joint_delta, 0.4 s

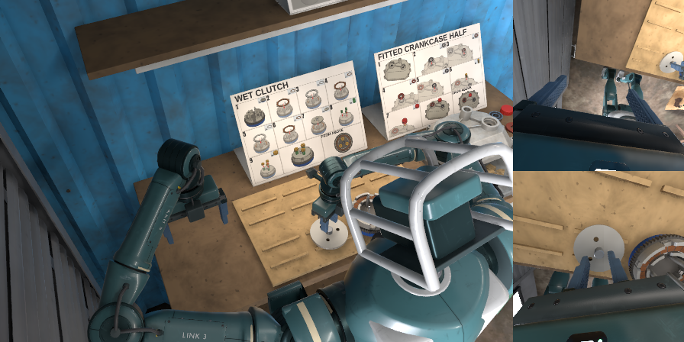R joints 89 25 -95 108 -92 85 -122, 396 -46 74, 1 0 -100, 42 -91 0, 34. L joints 136 68 -98 111 -60 115 -131, 336 319 338, 0 -1 -100, 0 -100 1, 110. Torso joints 387. Base. Camera -271 389 1126, 65 -23 -73, -39 -92 -6

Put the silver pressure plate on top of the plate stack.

R491498480493485479502500 L499501500502499499500500 T501
